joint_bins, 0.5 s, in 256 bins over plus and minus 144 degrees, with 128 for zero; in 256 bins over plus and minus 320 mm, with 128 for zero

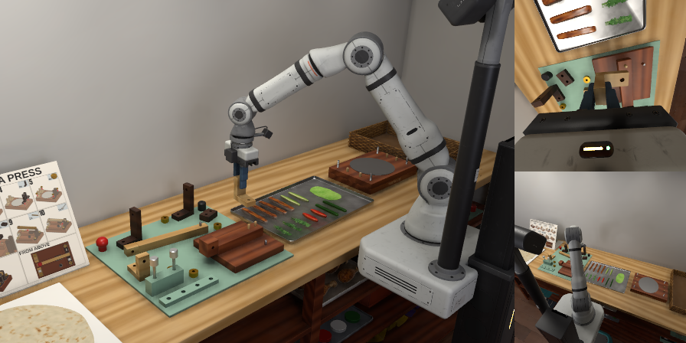R joints -32 31 96 0 53 -51, 533 298 176, 0 1 -100, -99 13 0, 18. Torso joints 560. Base. Camera -616 1355 890, 66 -64 -40, -69 -73 4

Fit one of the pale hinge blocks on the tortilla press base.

140 122 139 128 123 115 0 128 128 128 128
